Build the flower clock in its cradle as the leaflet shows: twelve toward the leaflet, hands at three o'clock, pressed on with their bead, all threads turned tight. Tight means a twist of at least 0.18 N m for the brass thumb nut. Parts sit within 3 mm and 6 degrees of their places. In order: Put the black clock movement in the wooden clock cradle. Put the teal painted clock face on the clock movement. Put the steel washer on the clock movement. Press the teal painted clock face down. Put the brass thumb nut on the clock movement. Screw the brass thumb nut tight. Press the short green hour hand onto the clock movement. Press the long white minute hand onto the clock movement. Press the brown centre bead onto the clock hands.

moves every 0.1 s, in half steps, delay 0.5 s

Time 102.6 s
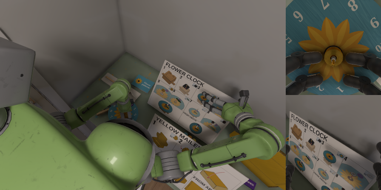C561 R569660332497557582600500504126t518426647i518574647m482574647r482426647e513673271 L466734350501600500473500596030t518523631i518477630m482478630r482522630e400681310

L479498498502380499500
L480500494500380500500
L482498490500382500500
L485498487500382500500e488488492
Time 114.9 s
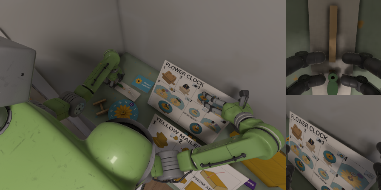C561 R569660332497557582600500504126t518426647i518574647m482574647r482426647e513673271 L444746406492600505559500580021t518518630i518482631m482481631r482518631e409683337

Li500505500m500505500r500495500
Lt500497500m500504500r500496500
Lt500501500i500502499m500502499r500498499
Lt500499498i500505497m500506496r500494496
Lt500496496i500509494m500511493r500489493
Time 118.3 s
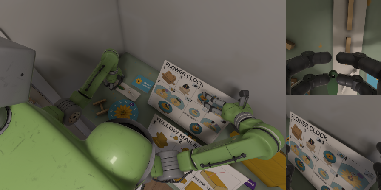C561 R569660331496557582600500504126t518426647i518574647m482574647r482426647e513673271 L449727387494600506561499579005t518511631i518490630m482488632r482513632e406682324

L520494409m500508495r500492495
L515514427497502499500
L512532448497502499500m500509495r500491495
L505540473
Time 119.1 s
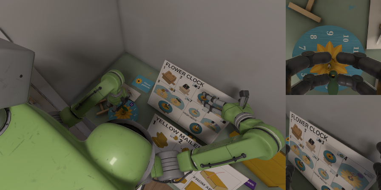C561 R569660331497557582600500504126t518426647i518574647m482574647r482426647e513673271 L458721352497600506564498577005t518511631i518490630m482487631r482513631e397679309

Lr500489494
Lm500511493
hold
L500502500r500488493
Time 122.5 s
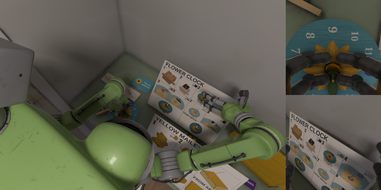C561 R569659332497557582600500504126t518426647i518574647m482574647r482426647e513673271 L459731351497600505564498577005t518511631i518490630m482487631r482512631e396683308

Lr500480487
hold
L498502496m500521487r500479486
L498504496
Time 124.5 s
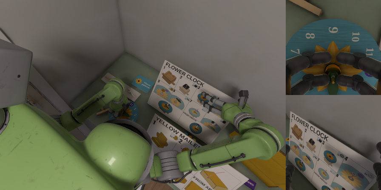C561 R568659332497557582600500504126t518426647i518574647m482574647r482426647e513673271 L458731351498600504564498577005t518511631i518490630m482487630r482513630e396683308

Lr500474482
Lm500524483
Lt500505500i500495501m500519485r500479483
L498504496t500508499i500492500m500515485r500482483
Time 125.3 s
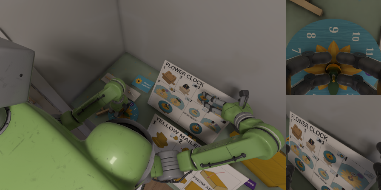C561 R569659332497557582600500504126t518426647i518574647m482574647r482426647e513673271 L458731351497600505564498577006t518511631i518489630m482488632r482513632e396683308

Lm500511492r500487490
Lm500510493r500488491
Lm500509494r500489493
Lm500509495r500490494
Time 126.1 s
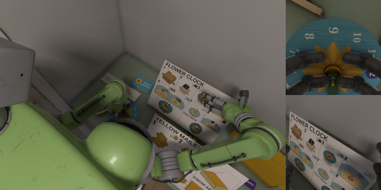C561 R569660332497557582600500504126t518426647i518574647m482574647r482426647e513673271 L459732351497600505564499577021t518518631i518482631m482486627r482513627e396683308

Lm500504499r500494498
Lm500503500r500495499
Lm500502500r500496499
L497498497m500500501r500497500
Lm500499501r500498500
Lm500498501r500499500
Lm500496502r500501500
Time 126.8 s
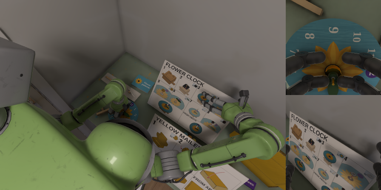C561 R569660332497557582600500504126t518426647i518574647m482574647r482426647e513673271 L459732351497600505564499577021t518518631i518482631m482487628r482513628e396683308

Lm500496502
L497498499m500496501r500502501
Lr500502501
Lr500503501
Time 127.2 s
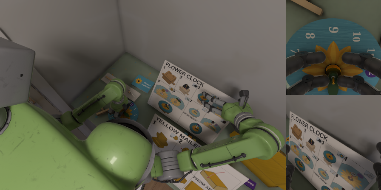C561 R569660332497557582600500504126t518426647i518574647m482574647r482426647e513673271 L459732350497600505564499577021t518518631i518482631m482487629r482513629e396683308

Lr500503501
hold
hold
L497476499
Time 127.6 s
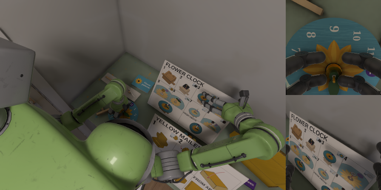C561 R569660332497557582600500504126t518426647i518574647m482574647r482426647e513673271 L458732350497600505564499577021t518518631i518482631m482483630r482515629e396683308

L501454502501494502500
L506450508504470505500
L512458517507446510500
L516472521507432515500
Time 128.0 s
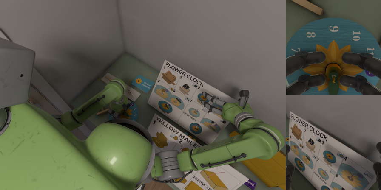C561 R569660332497557582600500504126t518426647i518574647m482574647r482426647e513673271 L459732350497600505564499577021t518518631i518482631m482481630r482518630e396683308

L518484525506428517500
L517494523504428518500
L515498524501428517500
L514500525499428516500
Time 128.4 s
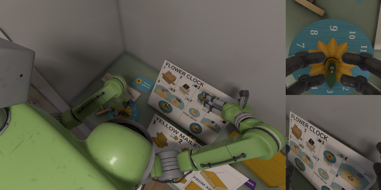C561 R569659331497557582600500504126t518426647i518574647m482574647r482426647e513673271 L459723352494600506552498585021t518518631i518482631m482481630r482518630e400678310

L515504524498428514500
L515506524496428515500
L514508525493428514500
L512510525491428513500
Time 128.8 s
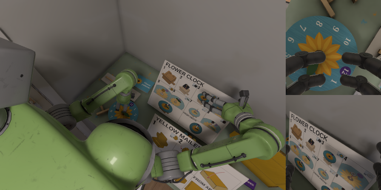C561 R569660332497557582600500504126t518426647i518574647m482574647r482426647e513673271 L463721356480598503509499600021t518518631i518482631m482481630r482518630e409670316

L512512525490428511500e531474558
L512512525489428509500
L511512524488428508500
L512514525486428504500
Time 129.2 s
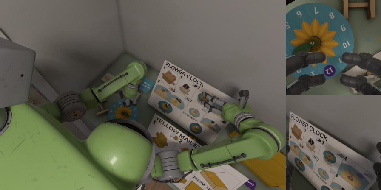C561 R569659332497557582600500504126t518426647i518574647m482574647r482426647e513673271 L467722362470594485451499587021t518518631i518482631m482481630r482518630e423658328

L511516524484428503500
L509518524485428500500
L509520524486428498500
L508522523485430496500
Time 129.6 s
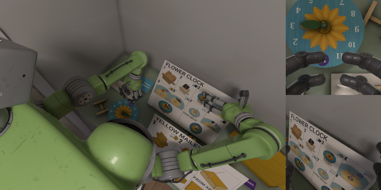C561 R569660332497557582600500504126t518426647i518574647m482574647r482426647e513673271 L470724367476589462414499550021t518518631i518482631m482481630r482518630e429652341

L507522521485432496500
L508524516489438494500
L507524515490448493500
L504524509493462494500
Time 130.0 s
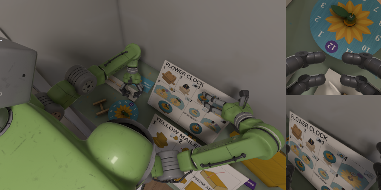C561 R569660332497557582600500504126t518426647i518574647m482574647r482426647e513673271 L474728372500583445400499499021t518518631i518482631m482481630r482518630e426653350

L501522506497474495500
L499514503498486496500
L498504501
hold
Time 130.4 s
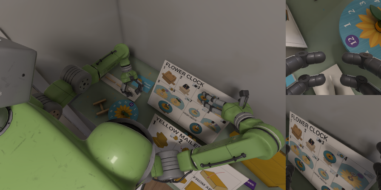C561 R569660332497557582600500504126t518426647i518574647m482574647r482426647e513673271 L477733376529577443412499453021t518518631i518482631m482481630r482518630e419657351

hold
hold
hold
L497506497502500499500t500499500i500501500m500501500r500499500
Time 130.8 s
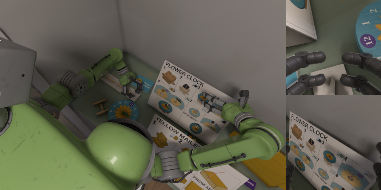C561 R569660332497557582600500504126t518426647i518574647m482574647r482426647e513673271 L478737378541574447421499439021t518518631i518482631m482481630r482518630e416660350

L497514497t500496498i500505498m500505498r500495498e498514496
L497520497t500498500i500502500m500502500r500498500
L497522499t500498499i500503499m500503499r500497499
L498520501t500495498i500507497m500507497r500493497
L497518499t500501500i500502500m500501500r500499500
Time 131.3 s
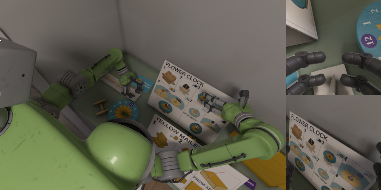C561 R569660332497557582600500504126t518426647i518574647m482574647r482426647e513673271 L478737378541574447421500439020t518518631i518482631m482481630r482518630e416660350

L497512499t500502502i500498502m500498502r500503502
L499506498
L500502500i500497501
L503500505
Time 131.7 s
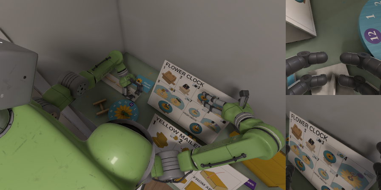C561 R569660332497557582600500504126t518426647i518574647m482574647r482426647e513674271 L478742378541574447421500439012t518514629i518486629m482486629r482513629e417663350

L504500509
L505498511
L506498508
L506498508
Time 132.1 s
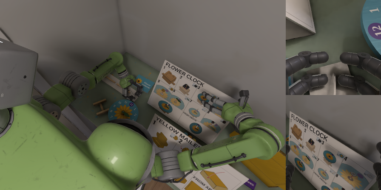C561 R569660332497557582600500504126t518426647i518574647m482574647r482426647e513674271 L478744378541574447421500439015t518516631i518485631m482484631r482516631e417664351

L507498510
L505500511
L504498509
L504498509
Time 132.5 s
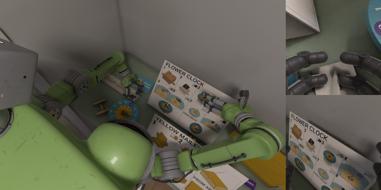C561 R569660332497557582600500504126t518426647i518574647m482574647r482426647e513674271 L479744380541574447421500439016t518516631i518484631m482484631r482516631e419663353

L504498509
L503498507
hold
hold
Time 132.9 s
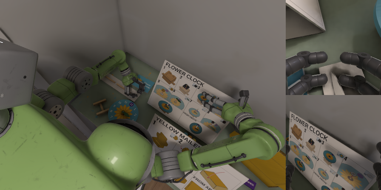C561 R569660332497557582600500504126t518426647i518574647m482574647r482426647e513674271 L481744382541574447421500439016t518516631i518484631m482484631r482516631e421662356

hold
L493480499503500501500t500502500i500498500m500498500r500502500e494506487
L486462502507500506500i500497500m500497500r500503500
L460464509520500515500t500502500r500502500e471522452
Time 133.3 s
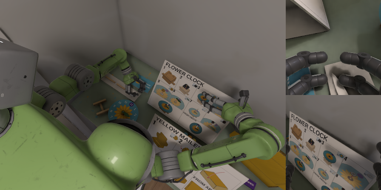C561 R569660332497557582600500504126t518426647i518574647m482574647r482426647e513674271 L482744384541574447421500439016t518516631i518484631m482484631r482516631e422661358

L437480516531500525500
L437506516531500523500
L455528512521500517500
L476538505510500508500
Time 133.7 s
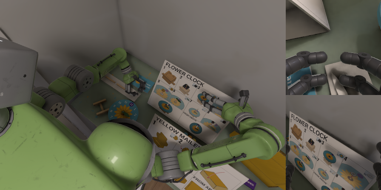C561 R569659332497557582600500504126t518426647i518574647m482574647r482426647e513674271 L482742384540576448421500439018t518517631i518483631m482483631r482517631e421662357

L490534502504500505500
L498520501
hold
L497498497
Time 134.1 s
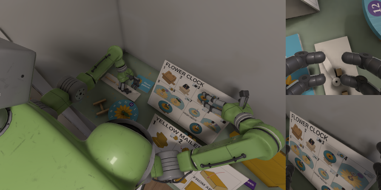C561 R569659331497557582600500504126t518426647i518574647m482574647r482426647e513673271 L470741388527590466421500439021t518518631i518481631m482481631r482518631e414667345

hold
Lt500496500i500503500m500503500r500497500
Lt500494500i500505500m500505500r500495500
Li500505500m500505500r500495500
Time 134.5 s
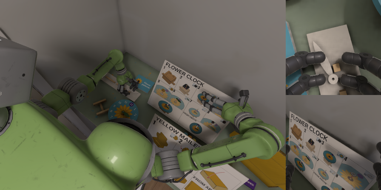C561 R569660332496557582600500504126t518426647i518574647m482574647r482426647e513673271 L469746389525591467421500439021t518518631i518481631m482482631r482518631e414669345

Lt500496500i500505500m500505500r500495500
Lt500501499i500502499m500502499r500498499
Lt500499498i500505497m500505497r500495497
hold
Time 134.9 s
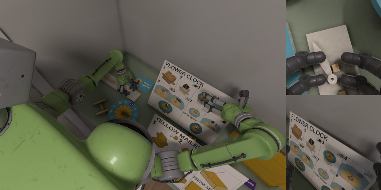C561 R569660332497557582600500504126t518426647i518574647m482574647r482426647e513673271 L469746388525591467421500439015t518515631i518484631m482484631r482516631e414669345

Lt500497499m500505498r500495498
Li500502499r500494497
Lt500498499i500502499m500506497
Li500503499m500507497r500493497
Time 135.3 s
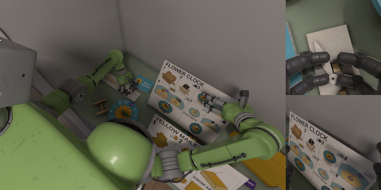C561 R569660332497557582600500504126t518426647i518574647m482574647r482426647e513673271 L469746388525591467421500439008t518513630i518488630m482487630r482513630e414669345

Lt500498499i500503499m500508496r500492496
Li500503499m500509496r500491496
Lt500498499i500503499m500509495r500490495
Lt500498499i500503499m500510495
L497496499t500502503i500495504m500502501r500498501
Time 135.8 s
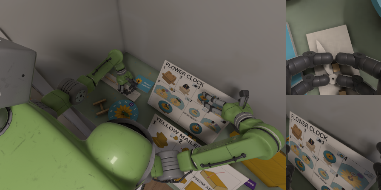C561 R569660332497557582600500504126t518426647i518574647m482574647r482426647e513673271 L469746388525591467421500439002t518510629i518492628m482487630r482512630e414669345

L497494499
L499488498t500502502m500503500
L499484498r500497499
L497478499m500503499
L497476499
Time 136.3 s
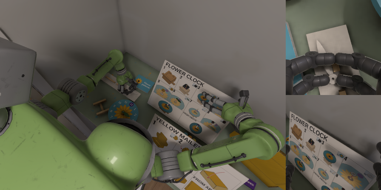C561 R569660332497557582600500504126t518426647i518574647m482574647r482426647e513673271 L469746388525591467421500439000t518508628i518495627m482488630r482512630e414669345

L497480499
L497486499m500504498r500496498
L497490499
Lr500496497
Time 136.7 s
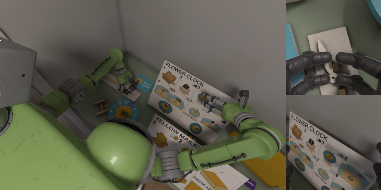C561 R569660332497557582600500504126t518426647i518574647m482574647r482426647e513673271 L469743388525591467421500439005t518510631i518490631m482488632r482512632e414668344

hold
Lm500505497r500495497
hold
L499496498499498498500
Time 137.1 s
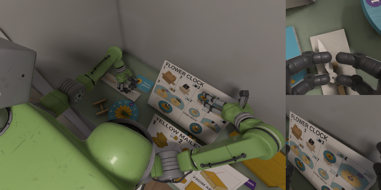C561 R569660332497557582600500504126t518426647i518574647m482574647r482426647e513673271 L469740388525591467421500439005t518510631i518490631m482488632r482512632e414667344

L497482488499490498500r500494497
L495468476500476500500m500506497
L492458459500460500500m500506496
L491452447499448498500r500494496
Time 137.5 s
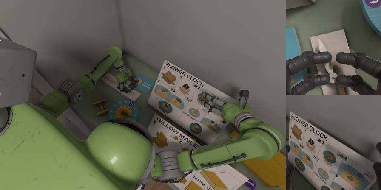C561 R569660332497557582600500504126t518426647i518574647m482574647r482426647e513673271 L469739388525591467421500439005t518510631i518490631m482488632r482512631e414666344

Re501502502 L491450438498440496500r500493496e448506405
L492452435498434496500m500507496e445514400
L494456434499432498500e444520402
L494460434499434498500e442516408
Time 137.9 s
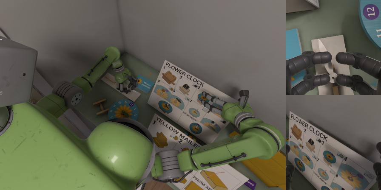C561 R569660332496557582600500504126t518426647i518574647m482574647r482426647e513673271 L468734384531591472433500426005t518510631i518490631m482488632r482512631e409667336

Re503500501 L493464433498434496500r500492496e441516415
L494470434498434496500m500508496
L492480435499434498500
L494488439501440497500m500508495
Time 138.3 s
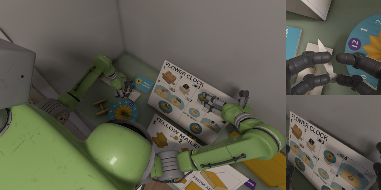C561 R569660331496557582600500504126t518426647i518574647m482574647r482426647e513674271 L467725373541590487467502405005t518510631i518490631m482488631r482512631e400668320

L495506450501450497500m500509495r500491495
L496524462501462497500
L497532479500478500500
L498528492
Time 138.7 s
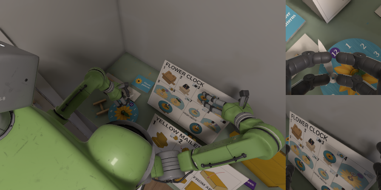C561 R569659332496557582600500504126t518426647i518574647m482574647r482426647e514674271 L467717358543589511522502402005t518510631i518490631m482488631r482512631e384670298

L499518498m500510495r500490495
hold
L497500499r500490494
Lm500510494
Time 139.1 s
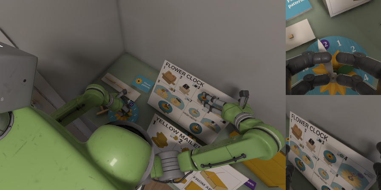C561 R569659331497557582600500504126t518426647i518574647m482574647r482426647e514674271 L466721351539589524549502413005t518510631i518490631m482488631r482512631e376669295

Lr500489494
L497500499500502500500m500511494
L499502498500504500500
L499504498
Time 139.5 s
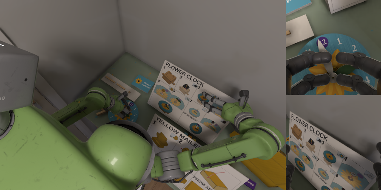C561 R569660332497557582600500504126t518426647i518574647m482574647r482426647e514674271 L466723350539589524549502413005t518510631i518490631m482488631r482512631e376670295

L497504499r500488493
L497504499m500512493
L497506499
L497508499
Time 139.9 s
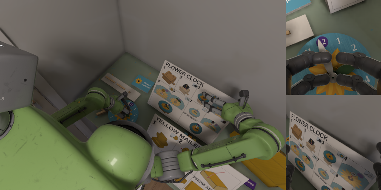C561 R569659332497557582600500504126t518426647i518574647m482574647r482426647e514674271 L466723350539589524548502412005t518510631i518490631m482488631r482512631e376670295

L497510499
L497512499r500487492
L497510499
L497506499m500513492
